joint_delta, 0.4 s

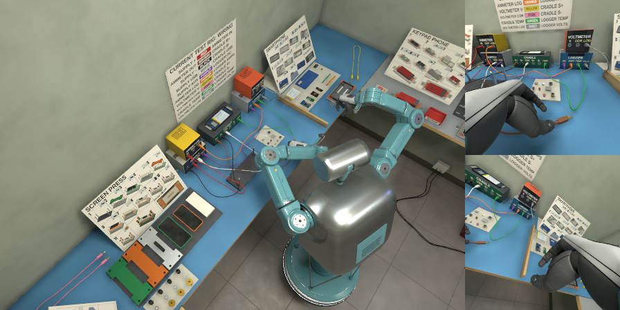R joints 152 73 -83 123 -83 99 -125, 469 -309 223, 0 4 -100, 100 -7 -1, 11, tips 15 29 124, 15 65 125, 6 44 74. L joints 127 -5 -99 112 -122 103 -6, 516 -87 52, 44 -43 -79, -69 -72 0, 11, tips 15 -28 124, 16 -66 125, 6 -43 74. Torso joints 92. Base. Camera -104 716 1474, 45 -29 -85, -55 -83 -1

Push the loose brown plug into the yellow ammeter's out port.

R496502497502498497500499t500500500i500500500m500500500 L450491507461451505461499t500500500i500500500m500500499 T502
